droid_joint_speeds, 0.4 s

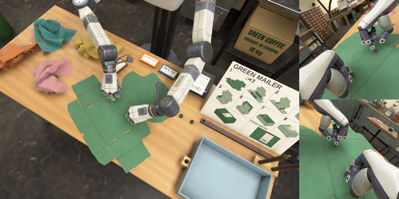R joints 69 13 -78 70 48 -48 45, 680 65 17, 4 23 -97, 92 36 12, 0, tips 21 44 80, 17 48 124, 6 44 74, -10 40 66, -22 38 60. L joints 62 22 -41 39 93 -65 -52, 730 172 17, -2 -32 -95, -62 75 -24, 0, tips 21 -44 80, 17 -47 124, 6 -43 74, -10 -41 66, -22 -39 60. Torso joints 618. Base. Camera 1016 343 884, -41 -13 -90, -45 89 7

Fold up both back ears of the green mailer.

[0.10, 0.26, 0.02, 0.59, -0.36, -0.44, 0.52, 1.00, 0.000, 0.000, 0.000, 0.000, 0.000, 0.000, 0.000, 0.000, 0.000, 0.000, 0.000, 0.000, 0.000, 0.000, 0.000, -0.13, 0.33, -0.08, 0.74, -0.24, 0.41, 0.76, 1.00, 0.000, 0.000, 0.000, 0.000, 0.000, 0.000, 0.000, 0.000, 0.000, 0.000, 0.000, 0.000, 0.000, 0.000, 0.000, 0.003, 0.000, 0.000, 0.000]
